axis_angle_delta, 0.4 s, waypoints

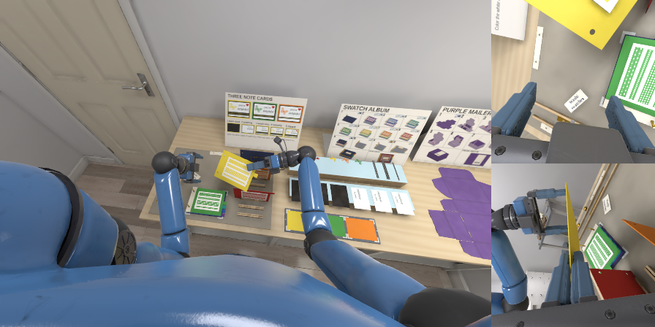R 490 73 217, -22 92 -32, 55 -15 -82, 5. L 459 299 177, 46 -13 -88, -89 -10 -45, 94. Base. Head 11 57. Camera 99 14 860, 53 11 -84, 20 -98 0

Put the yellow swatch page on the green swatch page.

right position: 0.2 6.3 -0.9; gripper: 0.0
left position: 0.4 -0.8 2.3; rotation: 0.38 -0.43 -0.82 16.2
base: 0.0 0.0 0.0
head: -0.1 0.0
